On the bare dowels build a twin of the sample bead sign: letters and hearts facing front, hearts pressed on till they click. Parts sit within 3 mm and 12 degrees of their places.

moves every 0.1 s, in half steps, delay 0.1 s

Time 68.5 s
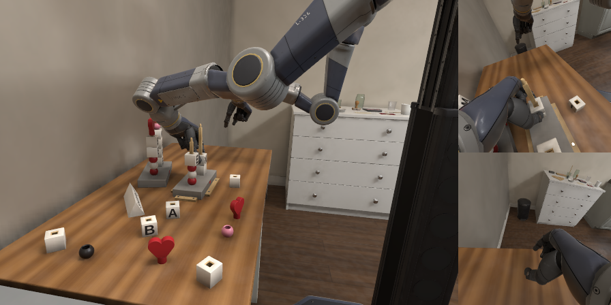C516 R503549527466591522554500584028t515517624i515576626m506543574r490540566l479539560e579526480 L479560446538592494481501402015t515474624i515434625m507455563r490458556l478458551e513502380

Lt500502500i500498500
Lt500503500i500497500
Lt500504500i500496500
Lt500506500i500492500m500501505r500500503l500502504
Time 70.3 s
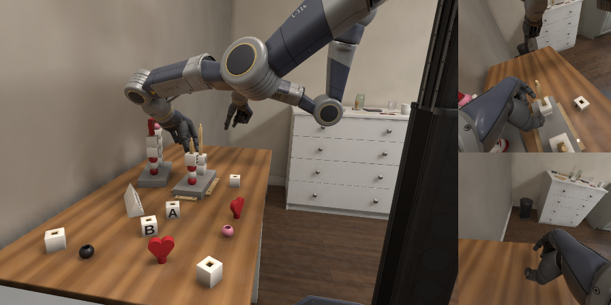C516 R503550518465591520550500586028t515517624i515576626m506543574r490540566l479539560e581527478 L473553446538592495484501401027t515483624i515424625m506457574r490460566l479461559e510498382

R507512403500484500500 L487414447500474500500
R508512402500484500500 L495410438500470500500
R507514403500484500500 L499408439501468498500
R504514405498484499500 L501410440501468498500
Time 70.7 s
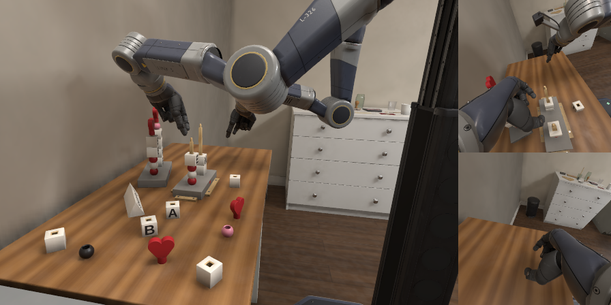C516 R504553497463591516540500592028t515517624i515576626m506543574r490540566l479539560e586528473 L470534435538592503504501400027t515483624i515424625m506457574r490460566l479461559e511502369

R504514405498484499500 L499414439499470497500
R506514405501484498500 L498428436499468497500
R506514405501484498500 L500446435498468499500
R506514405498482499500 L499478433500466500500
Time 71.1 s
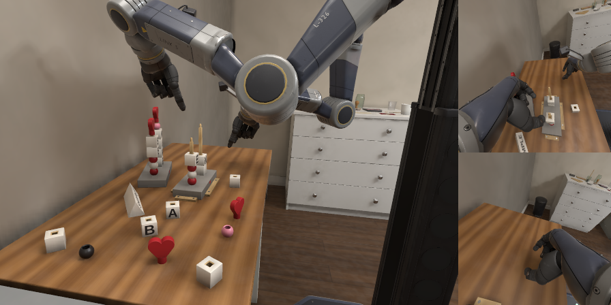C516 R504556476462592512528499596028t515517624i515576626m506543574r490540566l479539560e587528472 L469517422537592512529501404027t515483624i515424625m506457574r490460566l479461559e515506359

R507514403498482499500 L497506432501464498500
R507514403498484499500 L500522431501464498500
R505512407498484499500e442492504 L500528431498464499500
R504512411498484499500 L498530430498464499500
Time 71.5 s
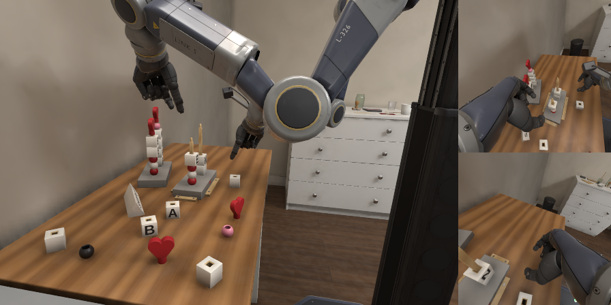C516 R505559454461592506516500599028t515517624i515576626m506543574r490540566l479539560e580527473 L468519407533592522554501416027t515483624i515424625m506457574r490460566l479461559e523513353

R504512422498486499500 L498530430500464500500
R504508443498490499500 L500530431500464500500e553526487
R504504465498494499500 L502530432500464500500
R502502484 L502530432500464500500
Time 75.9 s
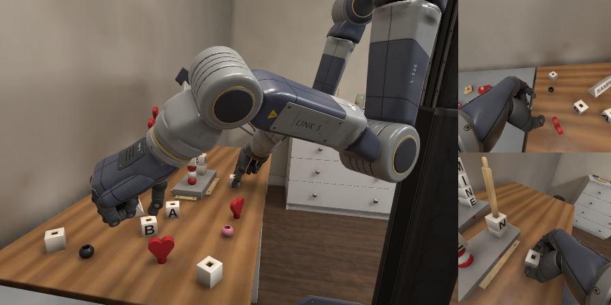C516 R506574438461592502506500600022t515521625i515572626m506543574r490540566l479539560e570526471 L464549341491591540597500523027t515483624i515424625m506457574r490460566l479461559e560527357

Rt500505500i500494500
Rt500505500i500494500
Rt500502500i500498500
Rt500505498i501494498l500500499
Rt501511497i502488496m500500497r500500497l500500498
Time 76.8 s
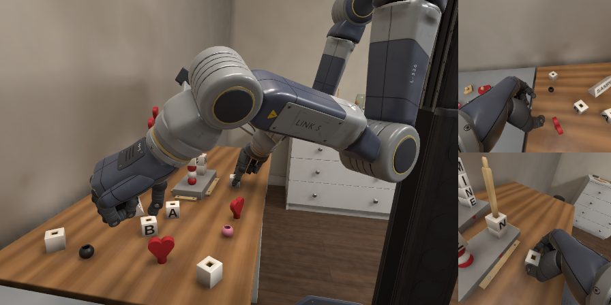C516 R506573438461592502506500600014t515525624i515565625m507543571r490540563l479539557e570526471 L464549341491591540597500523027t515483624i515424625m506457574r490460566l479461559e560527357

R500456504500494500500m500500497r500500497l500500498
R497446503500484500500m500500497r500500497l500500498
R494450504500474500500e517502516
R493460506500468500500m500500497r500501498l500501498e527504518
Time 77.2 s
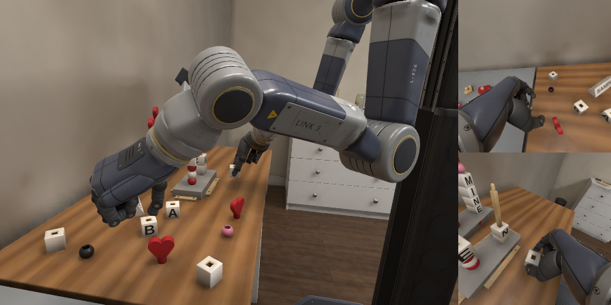C516 R505564438461592500500500600014t515525624i516565625m507544567r490540560l479539554e571526472 L464549341491591540597500523027t515483624i515424625m506457574r490460566l479461559e560527357

R491466507500466500500
R491466507500464500500
R491466507499464502500m500501498r499501499l500501499
R491466505499464502500
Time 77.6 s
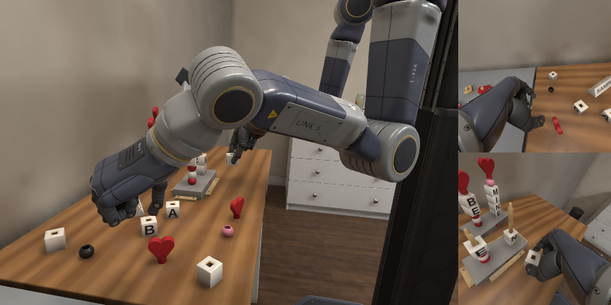C516 R503556439463592490475501597014t515525624i515565625m507544565r491541558l479540552e579527474 L464549341491591540597500523027t515483624i515424625m506457574r490460566l479461559e560527357

R491466505501464503500
R489466506501464503500t502515496r500501499l500501499
R489466506500464500500
R489466506500464500500
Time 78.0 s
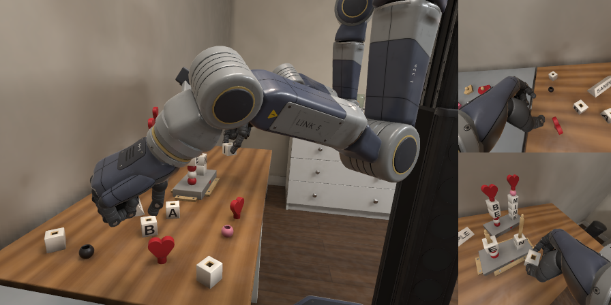C516 R500549439467592480449500586015t515525624i515565625m507545563r490542557l478542551e591528471 L464549341491591540597500523027t515483624i515424625m506457574r490460566l479461559e560527357

R489466506500464500500
R491466507499464502500
R491466507499464502500
R490466504500464500500
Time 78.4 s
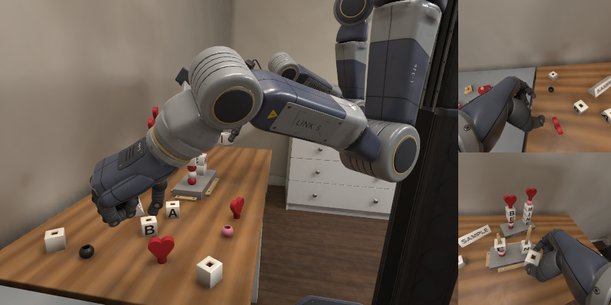C516 R498542440474592471428501569014t516526624i515565625m507545563r490542556l478542551e596528468 L464549341491591540597500523027t515483624i515424625m506457574r490460566l479461559e560527357

R487464505500464500500
R489466506499464502500
R489466506499464502500
R490464504500464500500
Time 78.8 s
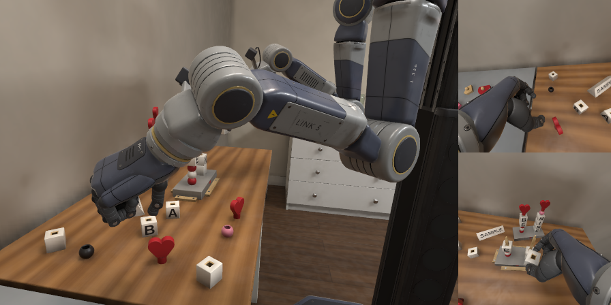C516 R495534441482592465412501547014t516526624i515565625m507545563r490542556l478542551e592528470 L464549341491591540597500523027t515483624i515424625m506457574r490460566l479461559e560527357

R490466504500464500500
R490470504500464500500
R489476506500464500500
R490482504500464500500
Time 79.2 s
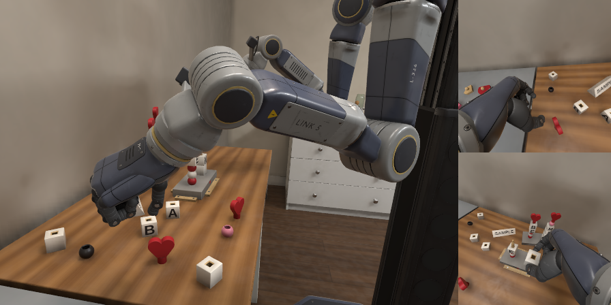C516 R493527442492592462402500521014t516526624i515565625m507545563r490542556l478542551e582527477 L464549341491591540597500523027t515483624i515424625m506457574r490460566l479461559e560527357

R490490504500464500500e464488540
R490496504499464502500
R490498504497464501500
R488498504498464499500
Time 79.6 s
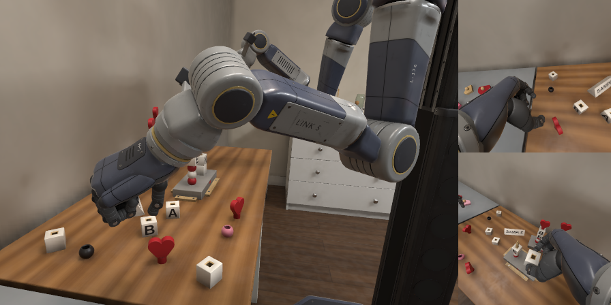C516 R490525443503592461400500493014t516526624i515565625m507545563r490542556l478542551e574525485 L464549341491591540597500523027t515483624i515424625m506457574r490460566l479461559e560527357

R488500504500464500500
R488500502500464500500 L502500501
R490498503500464500500
R490498503500464500500
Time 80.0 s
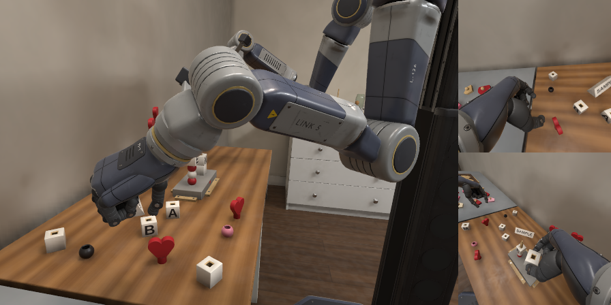C516 R488525443514592463406500465014t516526624i515565625m507545563r490542556l478542551e567521491 L464549341491591540597500523027t515483624i515424625m506457574r490460566l479461559e560527357

R488498502500464500500
R488498502500464500500
R490500503499464502500
R490500503497466501500
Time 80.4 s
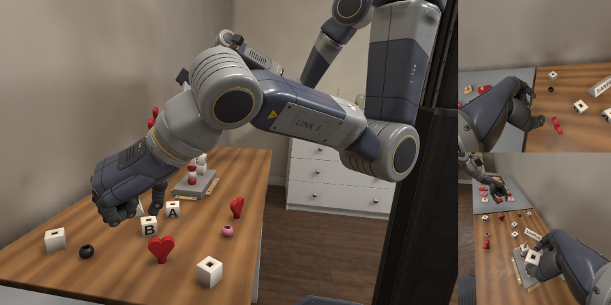C516 R485525444524592469419501441014t516526624i515565625m507545563r490542556l478542551e558515496 L464549341491591540597500523027t515483624i515424625m506457574r490460566l479461559e560527357

R490498503498466499500
R490498503500464500500
R488498502500464500500
R488500502500464500500
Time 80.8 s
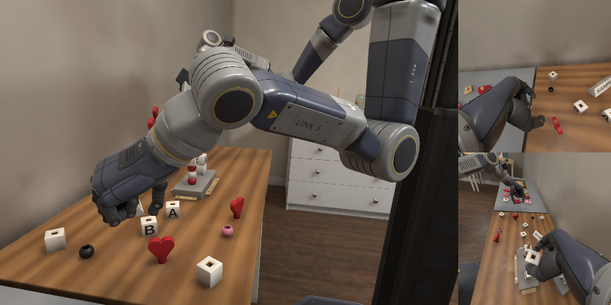C516 R483525445531592476439500421014t516526624i515565625m507545563r490542556l478542551e549509498 L464549341491591540597500523027t515483624i515424625m506457574r490460566l479461559e560527357

R491500501500464500500
R491498501499466502500e458460498
R491496501499466502500
R492498503502470501500
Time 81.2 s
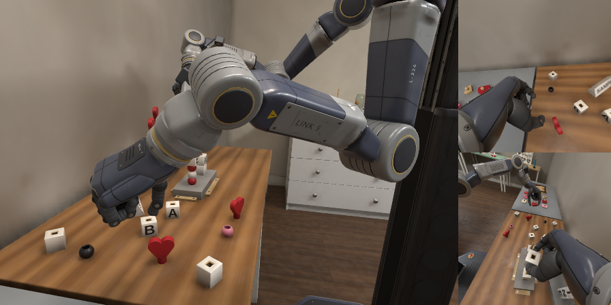C516 R480525445536592485462500407014t516526624i515565625m507545563r490542556l478542551e540501497 L464549341491591540597500523027t515483624i515424625m506457574r490460566l479461559e560527357

R495500502502478501500
R497500501500486500500
R502498501500492500500
R502498501
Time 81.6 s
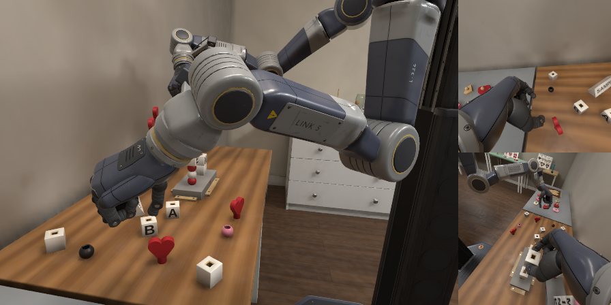C516 R479525446538592492479500402014t516526624i515565625m507545563r490542556l478542551e533495495 L464549341491591540597500523027t515483624i515424625m506457574r490460566l479461559e560527357

hold
hold
hold
R504502500
R504508500498500499500
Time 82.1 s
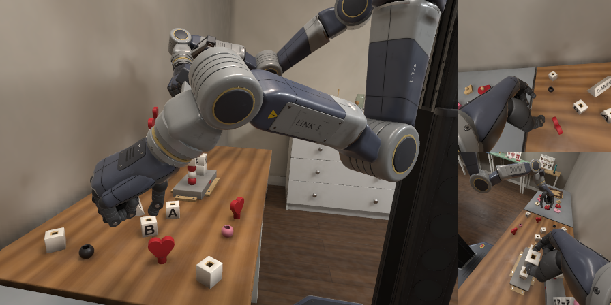C516 R478525446538592493481500402014t516526624i515565625m507545563r490542556l478542551e533495495 L464549341491591540597500523027t515483624i515424625m506457574r490460566l479461559e560527358

R504516500
R504520500498502499500
R504524500498502499500
R504526502
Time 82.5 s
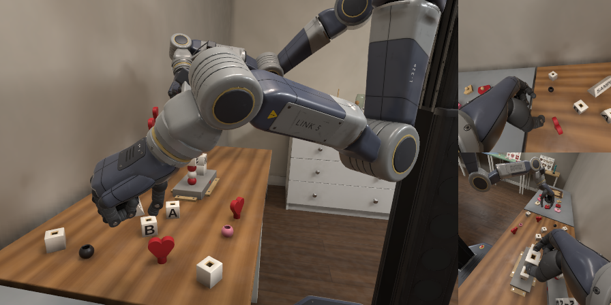C516 R479529446539592491480499402014t516526624i515565625m507545563r490542556l478542551e534496495 L464549341491591540597500523027t515483624i515424625m506457574r490460566l479461559e560527357

R504530502
R504534500499500502500
R503548499
R502560501
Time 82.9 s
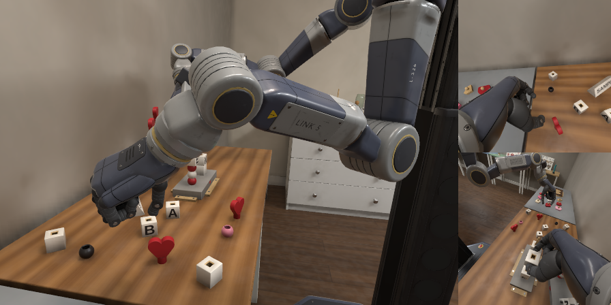C516 R479535446539592490480498402014t516526624i515565625m507545563r490542556l478542551e535499494 L464549341491591540597500523027t515483624i515424625m506457574r490460566l479461559e560527357

R502564501
R503562499
R502548501
R504530502t501510498i501490497r500501500
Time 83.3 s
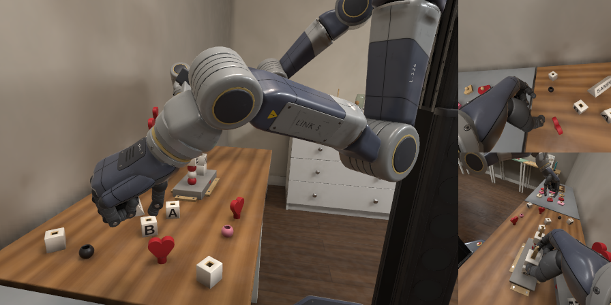C516 R479550446539592490480498402014t516526624i515565625m507545563r490542556l478542551e536501491 L464549341491591540597500523027t515483624i515424625m506457574r490460566l479461559e560527357

R503512499t500504499i500496499
R503502499t500499500i500501500r500499500
R502500501t500498500i501502500r500499500
Rt500497500i501503500
Rt500496500i500504500
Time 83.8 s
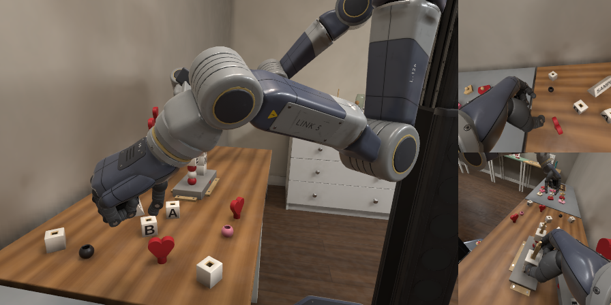C516 R479553445538592490480498402017t516524624i515567625m507545563r490542556l478542551e536502490 L464549341491591540597500523027t515483624i515424625m506457574r490460566l479461559e560527357

Rt500493500i500508500m500499505r500500503l500498504
Rt499496500i499507500m500498507r500499504l500499503
Rm500499508r500499507l501498506
Rm499500506l500500503
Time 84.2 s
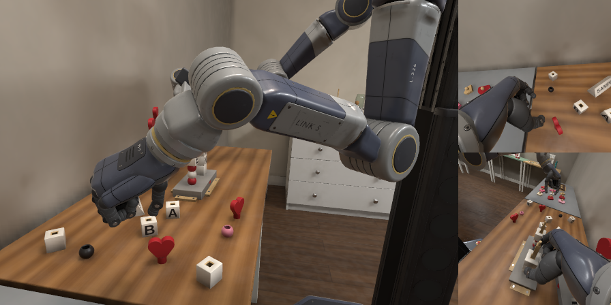C516 R479553445539592490480498402026t515518624i515575625m507543567r490541559l478541553e536502490 L464549341491591540597500523027t515483624i515424625m506457574r490460566l479461559e560527357

Rr500500504l500500503
Rm500501502l500500502
Rr500500502
Rm500500501
Rl501500501
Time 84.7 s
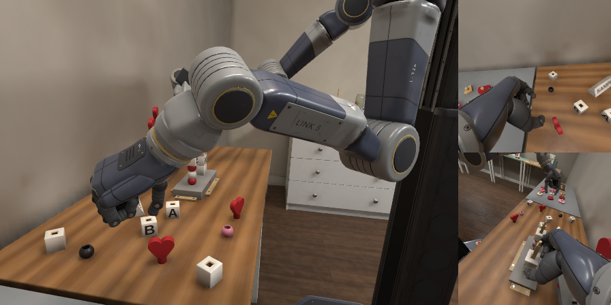C516 R479553445539592490480498402027t515518624i515576625m506543573r490541565l478540558e536502490 L464549341491591540597500523027t515483624i515424625m506457574r490460566l479461559e560527357

R502496501 L504498502500498500500
R492488503l500499501 L508500501500496500500
R481478505 L517506500500490500500
R473468513500504500500 L530512499500482500500
R473462519500510500500 L540516501498476499500
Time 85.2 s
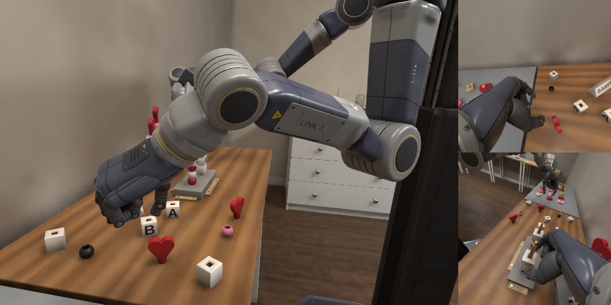C516 R477551446539592490480498402027t515518624i515576625m506543574r490541566l478539560e534500489 L465550341489591539596500527027t515483624i515424625m506457574r490460566l479461559e562528359

R486464529500520500500e506494528 L549520503498470499500
R505470536500528500500 L552520504500468500500
R519478542500532500500 L554520505499468502500
R526480543500534500500 L555522503498468499500
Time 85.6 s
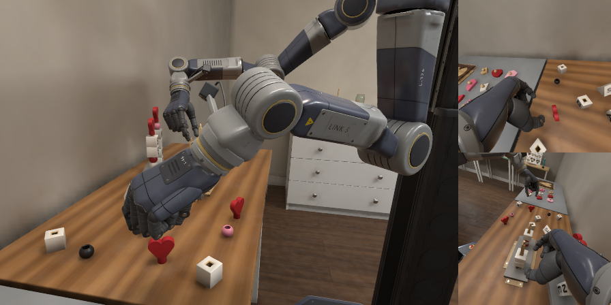C516 R473544452537592485466498406027t515518624i515576625m506543574r490541566l478539560e536499495 L475554341482592536588499547027t515483624i515424625m506457574r490460566l479461559e575528369

R526480541501536498500 L553524502498466499500
R525482540501536498500 L551522501498466499500e551478551
R525482540500534500500 L549520501498470499500e541476549
R527480539500534500500 L543518500500474500500
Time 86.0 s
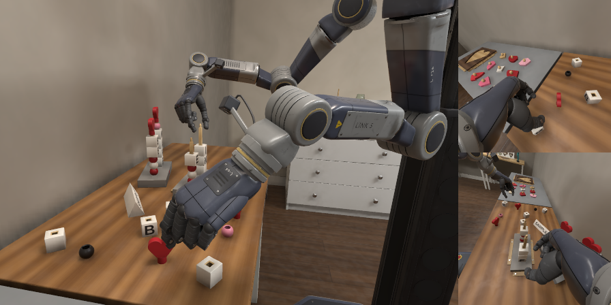C516 R478539461532592476442499418027t515518624i515576625m506543574r490541566l478539560e550507501 L486559341473592529573500568027t515483624i515424625m506457574r490460566l479461559e588524380

R527480539501534498500 L532514502501482498500
R527482539501534498500 L519508501500488500500
R525482540501534498500 L509504499500494500500
R525482540501534498500 L505502498
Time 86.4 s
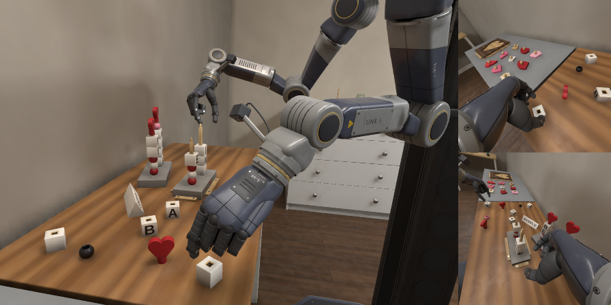C516 R484535469525592468423499437027t515518624i515576625m506543574r490541566l478539560e562514502 L493562342469592524562500578027t515483624i515424625m506457574r490460566l479461559e594520387

R525482538500534500500
R526482537500534500500e542516491
R526482537501532498500
R523484533501530498500
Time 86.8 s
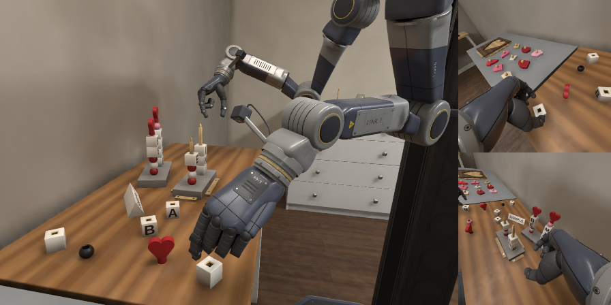C516 R489531478516591463409499459027t515518624i515576625m506543574r490541566l478539560e572518500 L493562341470592524562500579027t515483624i515424625m506457574r490460566l479461559e594519388

R516488524500522500500
R512492513500512500500 L500500500500498500500
R506496507500506500500
L503500499
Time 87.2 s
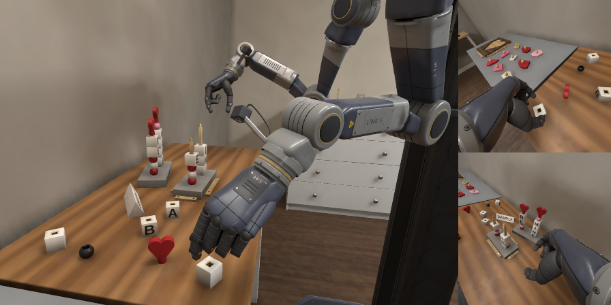C516 R492529484510591461403500476027t515518624i515576625m506543574r490541566l478539560e577521497 L493562341469592524561500579027t515483624i515424625m506457574r490460566l479461559e594519388

hold
R503498499
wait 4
R501498498 L501500498
R502498496 L502502496
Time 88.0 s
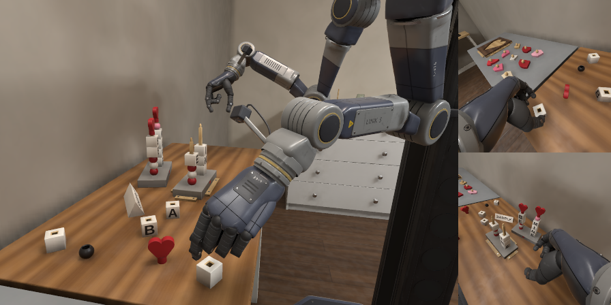C516 R492529484509591460403500477027t515518624i515576625m506543574r490541566l478539560e577521497 L493562341469592524561500579027t515483624i515424625m506457574r490460566l479461559e594519388

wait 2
L501498498
hold
L501502498
L503508499
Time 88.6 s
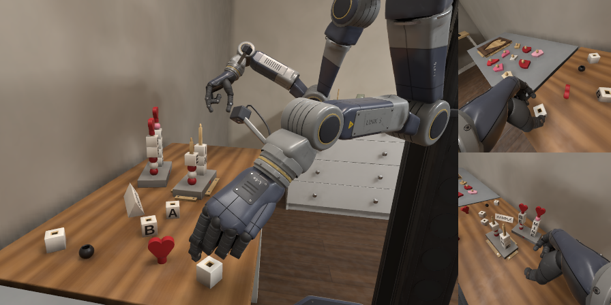C516 R492529484509591460403500477027t515518624i515576625m506543574r490541566l478539560e577521497 L493562341470592524561500579027t515483624i515424625m506457574r490460566l479461559e594519387

L503518499
L500528500500502500500
L500534500
L501536498
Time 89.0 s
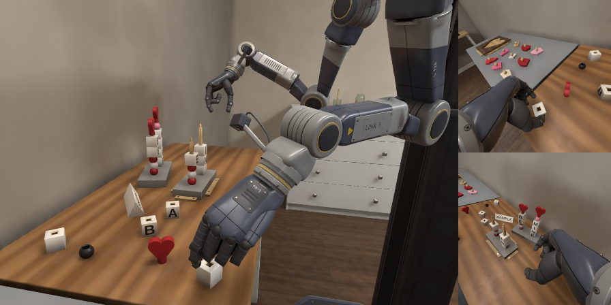C516 R492529484509591460403500477027t515518624i515576625m506543574r490541566l478539560e577521497 L493566341470592524562500579027t515483624i515424625m506457574r490460566l479461559e594520387

L501532498
L501522498
L502510501
L502504501
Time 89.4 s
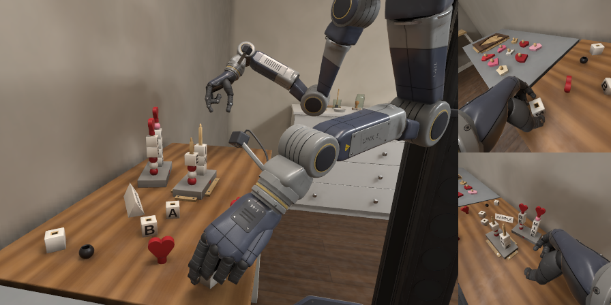C516 R492529484509591460403500477027t515518624i515576625m506543574r490541566l478539560e577521497 L493573341470592524562500578027t515483624i515424625m506457574r490460566l479461559e593520387

hold
hold
Lt500495500i500505500
hold
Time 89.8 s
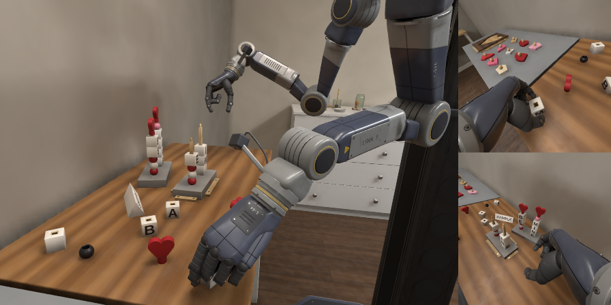C516 R492529484509591460403500477027t515518624i515576625m506543574r490541566l478539560e577521497 L493574341470592524562500578027t515482624i515424625m506457574r490460566l479461559e593520387

Li500505500
Lt500496500i500505500
Li500505500
Lt500497500i500505500
